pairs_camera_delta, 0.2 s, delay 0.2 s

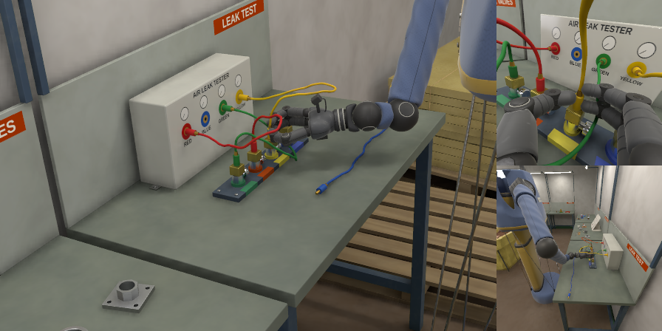R 56 -97 1912, -97 13 18, 8 -55 83, 7, tips 0 -16 159, 15 13 161, -15 13 161. Base. Camera 852, -7 -90 -44

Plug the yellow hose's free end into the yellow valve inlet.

position x=+1 y=+1 z=+0 rotation rx=+0.2 ry=-0.1 rz=+0.1 grip=-7 thumb thumb_x=+0 thumb_y=+6 thumb_z=-4 index index_x=+0 index_y=-4 index_z=-3 middle middle_x=+0 middle_y=-4 middle_z=-3 | base forward=+0 left=+0 turn_left=+0.0
